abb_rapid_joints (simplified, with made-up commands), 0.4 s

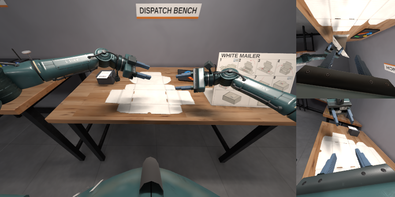R joints 73 55 -73 87 -39 45 -99, 569 -145 932, 30 90 -31, 85 -12 51, 59. L joints 97 37 -96 82 -35 36 -77, 584 14 980, 24 -88 -40, 94 11 33, 60. Torso joints 263. Base. Head 1 40. Camera 114 2 1200, 76 2 -64, 2 -100 0
T_ROB_R: MoveAbsJ [72.9,54.5,-72.8,87.1,-38.6,44.8,-99.3], v10, fine, tool0;
T_ROB_R: g_MoveTo 58.9;
T_ROB_L: MoveAbsJ [97.1,36.6,-96.3,82.4,-34.7,36.1,-76.9], v10, fine, tool0;
T_ROB_L: g_MoveTo 60.4;
Set_torso [263.0];
Set_base [0.0,0.0,0.0];
Set_head [1.2,40.1];

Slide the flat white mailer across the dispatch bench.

T_ROB_R: MoveAbsJ [85.7,40.6,-82.5,76.1,-57.7,62.7,-114.5], v150, fine, tool0;
T_ROB_L: MoveAbsJ [101.2,29.2,-100.0,73.0,-50.2,53.7,-101.4], v150, fine, tool0;
Set_torso [261.6];
